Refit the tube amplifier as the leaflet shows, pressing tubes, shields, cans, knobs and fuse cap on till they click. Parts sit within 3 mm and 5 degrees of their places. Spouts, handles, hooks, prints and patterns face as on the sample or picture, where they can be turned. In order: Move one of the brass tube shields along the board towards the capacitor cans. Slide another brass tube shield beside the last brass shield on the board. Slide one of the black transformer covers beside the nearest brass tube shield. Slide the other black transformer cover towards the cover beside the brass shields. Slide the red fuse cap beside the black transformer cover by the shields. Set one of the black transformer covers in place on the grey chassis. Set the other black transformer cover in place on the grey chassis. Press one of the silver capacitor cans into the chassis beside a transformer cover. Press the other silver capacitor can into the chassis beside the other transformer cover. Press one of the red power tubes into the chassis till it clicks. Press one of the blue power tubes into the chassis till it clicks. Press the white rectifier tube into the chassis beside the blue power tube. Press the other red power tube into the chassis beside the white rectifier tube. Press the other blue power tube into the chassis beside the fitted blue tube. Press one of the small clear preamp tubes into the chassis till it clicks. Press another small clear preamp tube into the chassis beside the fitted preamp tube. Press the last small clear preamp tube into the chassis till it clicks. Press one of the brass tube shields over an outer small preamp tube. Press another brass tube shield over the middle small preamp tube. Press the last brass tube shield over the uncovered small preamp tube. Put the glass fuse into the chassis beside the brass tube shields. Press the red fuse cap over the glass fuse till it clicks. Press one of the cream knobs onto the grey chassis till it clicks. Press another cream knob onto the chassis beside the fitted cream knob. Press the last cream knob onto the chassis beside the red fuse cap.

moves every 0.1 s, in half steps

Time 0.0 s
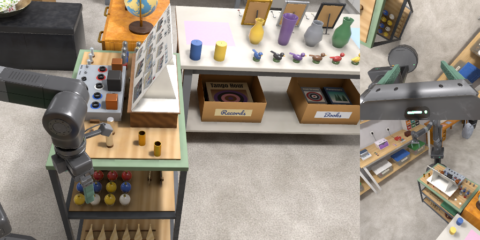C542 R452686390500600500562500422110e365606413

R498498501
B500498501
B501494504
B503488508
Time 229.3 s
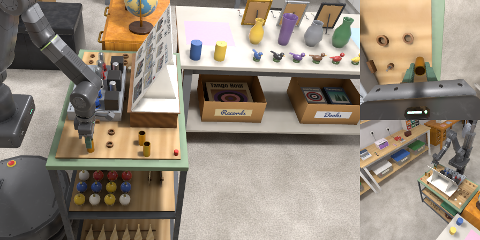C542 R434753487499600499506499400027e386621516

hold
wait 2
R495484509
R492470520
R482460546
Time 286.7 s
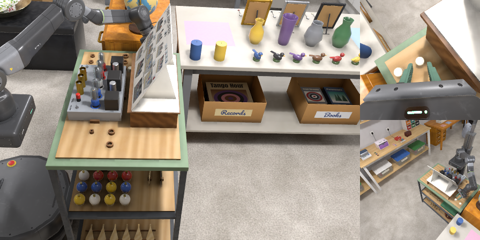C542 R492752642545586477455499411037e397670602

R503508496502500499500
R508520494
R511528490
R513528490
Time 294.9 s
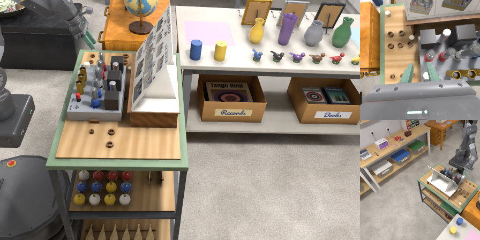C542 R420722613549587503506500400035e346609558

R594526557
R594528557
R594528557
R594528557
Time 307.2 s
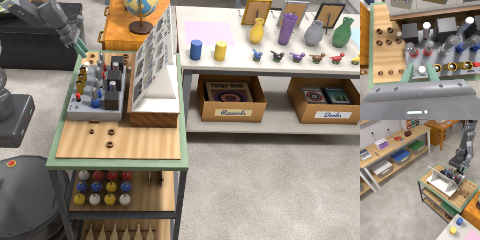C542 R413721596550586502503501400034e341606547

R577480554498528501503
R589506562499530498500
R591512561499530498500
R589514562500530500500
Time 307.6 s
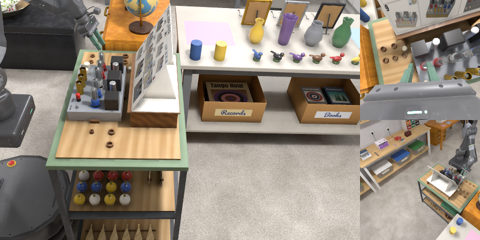C542 R430720608549587491482500402036e352611562

R589516562502530499500
R587520561501530497500
R581530554499528498500
R560558542500522500500
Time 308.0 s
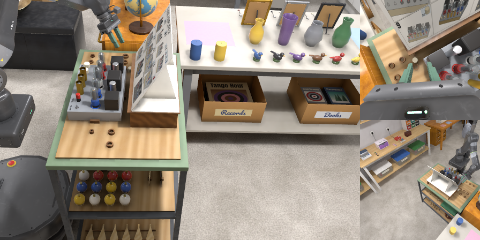C542 R449725622546587480461500408037e366624580

R539586526502514499500
R516600510
R503598501
R496576497
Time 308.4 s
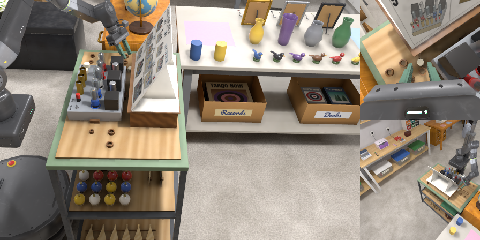C542 R454745625544587477455500411037e376636590

R498552496
R499524498
R497508499
hold
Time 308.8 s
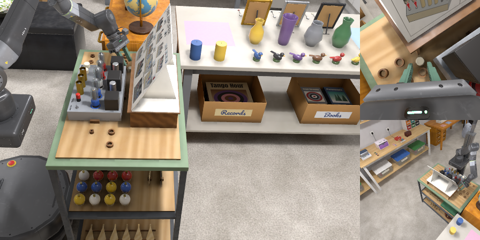C542 R454752625545587478455500411037e378639593

hold
hold
hold
hold
R496496497
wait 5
R499498498
hold
hold
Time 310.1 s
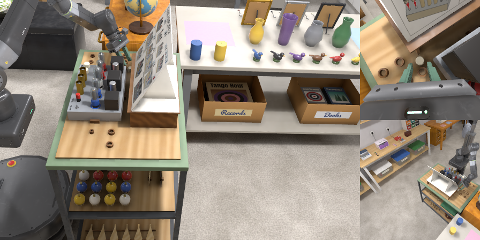C542 R454752625545587478455500411037e378639593

R505508496
R510520493
R514528491
R514528491
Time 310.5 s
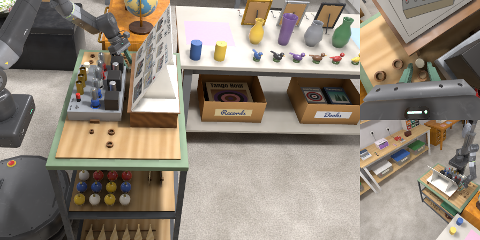C542 R456756624545587478455500411037e380641594

R514526491
R509520491
R504512494
hold
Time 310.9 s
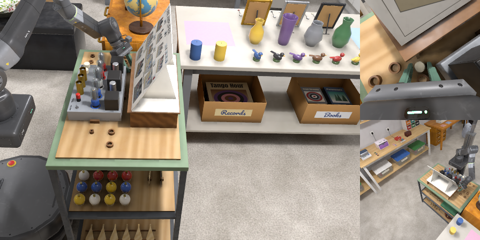C542 R458760623545587478455500411037e383644595

hold
R499496498499500498476
hold
hold
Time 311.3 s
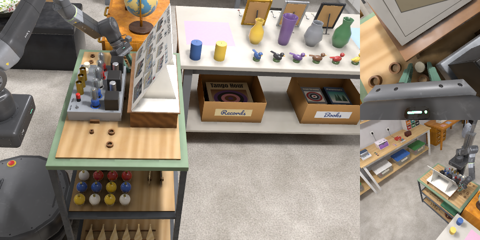C542 R458760623545586477455500411034e383644595

hold
hold
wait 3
R488482503
R481460507
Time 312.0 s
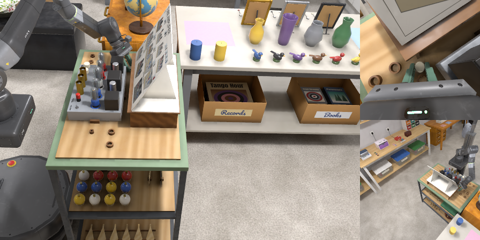C542 R457759623545586477455500411027e382643594

R477428509
R479406508
R487392504
R493388499
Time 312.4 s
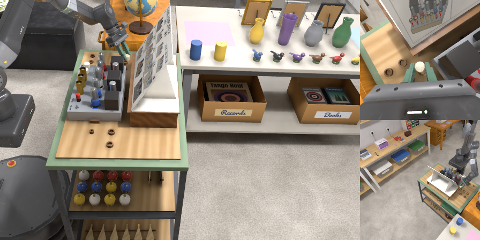C542 R454741625545586478455500411027e374634589

R495390489500498500500
R490396474498492501500
R478424444498484501500
R466454419500476500500
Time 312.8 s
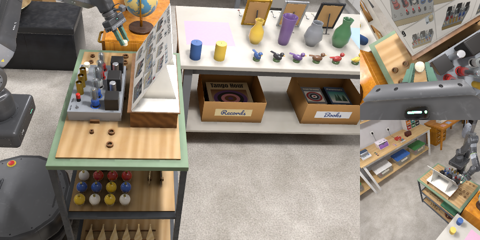C542 R452722622546586479459500409027e367623578

R459476404500470500500
R456488399500468500500
R456494399500468500500
R454494400500468500500
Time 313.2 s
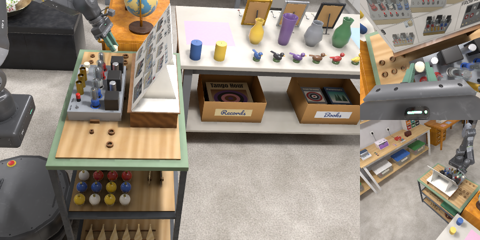C542 R444717602550586490480500402027e356611559

R454494400500468500500
R454494400500468500500
R454494400500468500500
R454494400498468501500
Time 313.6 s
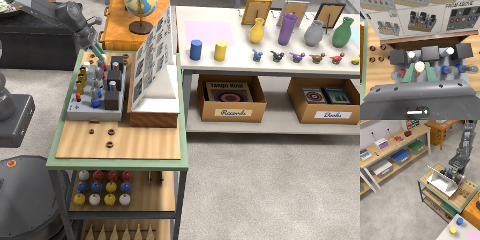C542 R434716581551586503504500400027e344605541

R456494399498468501500
R457494401498468501500
R456494403498470501500
R458496407498472501500
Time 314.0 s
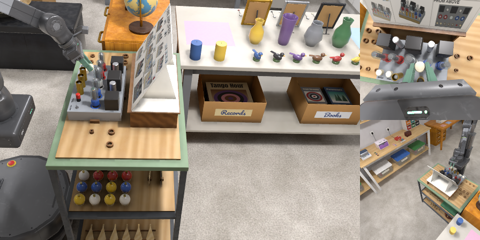C542 R424715557548586515530500405027e329604529

R459498409499472503500
R460500411499470503500
R463520422498472501500
R472554436498478501500
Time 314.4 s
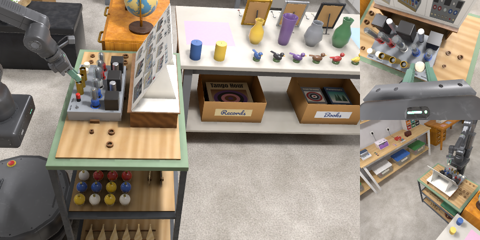C542 R416715540545586524547500412027e319604527

R482584458499486503500
R493598481
R498588496
R500564500
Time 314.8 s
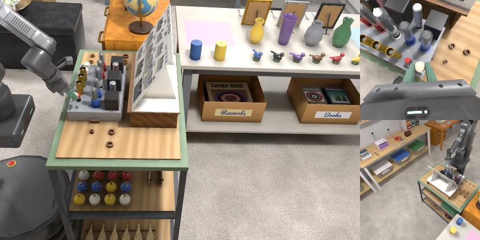C542 R413735533542587527554500416027e340604529

R500536500
R500514500
R498502501
hold
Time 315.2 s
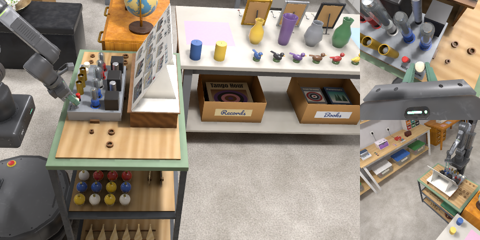C542 R413739533542587527554500416027e347605529

hold
hold
R500500500
R501502502
hold
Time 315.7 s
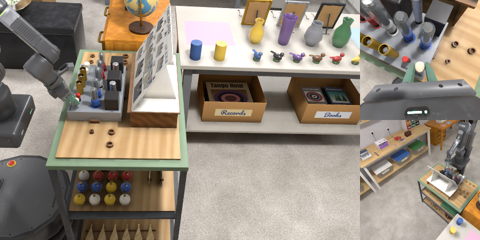C542 R413740533542587527554500416027e347605529

R501500502
hold
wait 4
R502506499
R504512498
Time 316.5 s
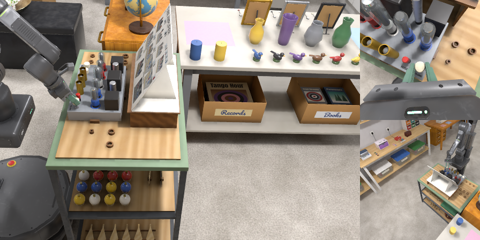C542 R413740533542587527554500416027e348605529

R502518499501498497500
R499520498
R499520498500500500500
R500524500
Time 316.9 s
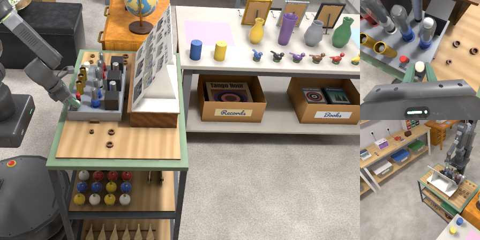C542 R413744533543586528555500416027e353606528

R503528501
R500522500
R503522501
hold
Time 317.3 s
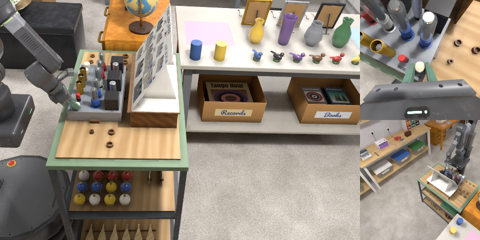C542 R413746533544585528555500416027e357607527

hold
R503512501
R502504499497500504510
R502502499497500504508
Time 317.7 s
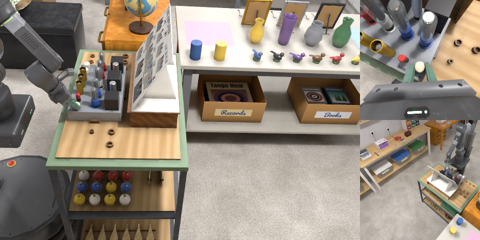C542 R413746533543586528555500416026e356607527

hold
hold
R501500502
hold
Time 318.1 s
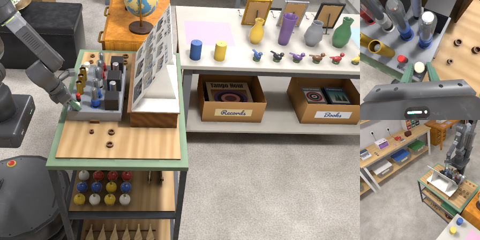C542 R414746532542586527554500416034e356607527

R498496501
R497480499
R493460499500500500505
R482434500
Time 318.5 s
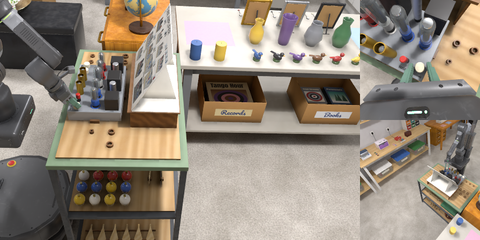C542 R413742533542587528555500416034e350606528

R473414500
R466402498
R463400498
R466402498
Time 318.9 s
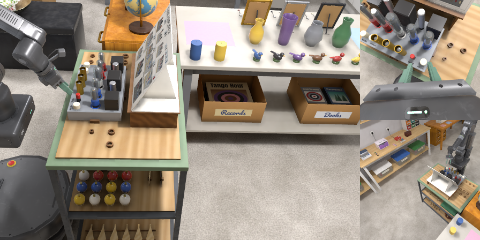C542 R406722532542586527555500416039e317605529

R469412499
R478448500
R487482500
hold
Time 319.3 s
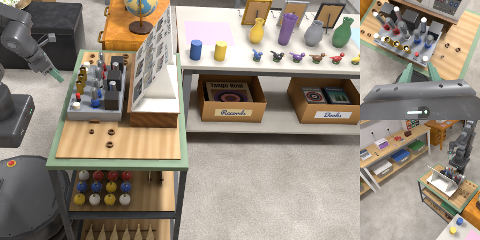C542 R401709532542586527554500416039e299608528

R500502500
hold
hold
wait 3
R503502501
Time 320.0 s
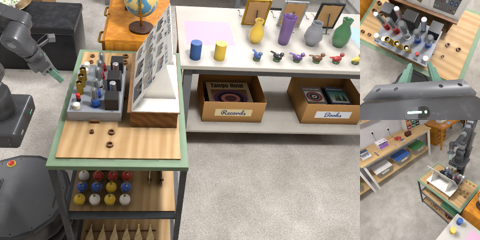C542 R401710532542586527555500416039e299608528

hold
hold
hold
hold
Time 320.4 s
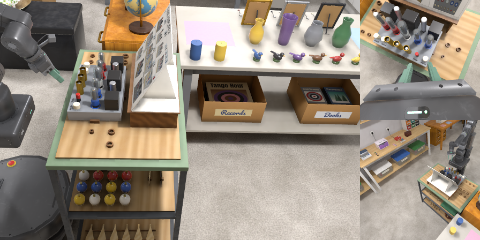C542 R401710532542586527555500416039e299608528

hold
hold
hold
hold
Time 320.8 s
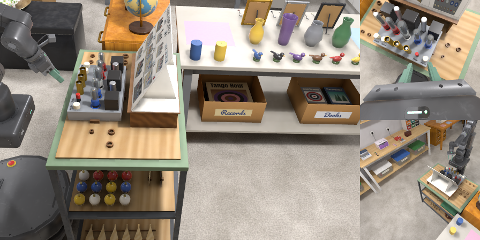C542 R401710532542586527555500416039e299608528

hold
hold
hold
hold
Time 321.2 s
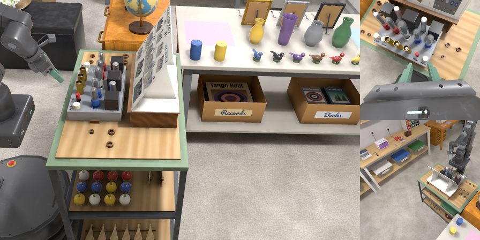C542 R401710532542586527555500416039e299608528

done
